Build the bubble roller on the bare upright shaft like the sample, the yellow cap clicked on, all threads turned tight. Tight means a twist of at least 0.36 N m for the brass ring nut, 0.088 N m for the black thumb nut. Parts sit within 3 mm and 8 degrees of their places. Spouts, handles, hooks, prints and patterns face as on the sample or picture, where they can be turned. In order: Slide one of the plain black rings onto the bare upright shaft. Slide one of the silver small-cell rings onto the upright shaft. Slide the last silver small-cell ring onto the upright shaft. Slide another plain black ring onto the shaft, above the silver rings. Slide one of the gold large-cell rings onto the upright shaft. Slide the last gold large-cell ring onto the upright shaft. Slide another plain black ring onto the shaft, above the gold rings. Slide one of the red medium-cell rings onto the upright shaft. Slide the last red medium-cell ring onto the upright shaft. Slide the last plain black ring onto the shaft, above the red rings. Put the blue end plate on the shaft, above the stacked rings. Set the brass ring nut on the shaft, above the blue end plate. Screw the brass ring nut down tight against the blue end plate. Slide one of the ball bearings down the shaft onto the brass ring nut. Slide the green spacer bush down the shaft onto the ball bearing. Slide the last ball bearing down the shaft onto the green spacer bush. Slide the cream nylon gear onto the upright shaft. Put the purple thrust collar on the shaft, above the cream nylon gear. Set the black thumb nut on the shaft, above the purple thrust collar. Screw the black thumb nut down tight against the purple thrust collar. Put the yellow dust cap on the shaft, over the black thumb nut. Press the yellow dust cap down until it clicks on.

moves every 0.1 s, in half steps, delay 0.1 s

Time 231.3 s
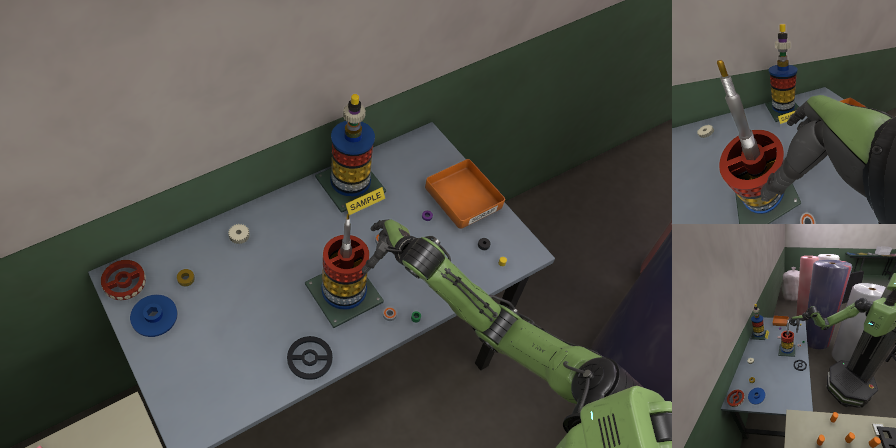C554 R527842481447584513522499598071t515488623i515605623m506543574r490540566e598854433

R496482444502486499500t500516501i500482497
R495482417504480499500t500514498i500484494
R490488402502474499500t500510493i501487484
R483504398502470499500t501511485i502489486
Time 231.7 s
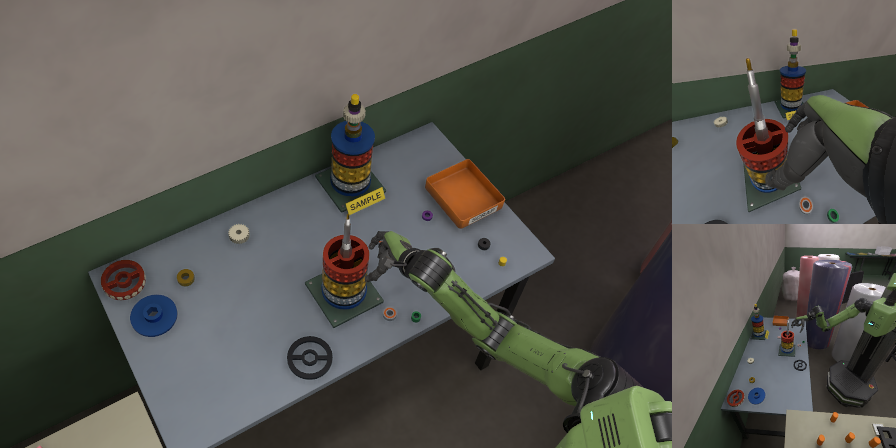C554 R526838467446584508510497599045t515505623i515585619m506543574r490540566e596856429

R473520399500466500500t501510485i501497492
R463540409497466499500t500505491i500497497
R455558422497468497500t499501498i500499499
R452572438497470497500t499502501i500495499m500500499r500500499
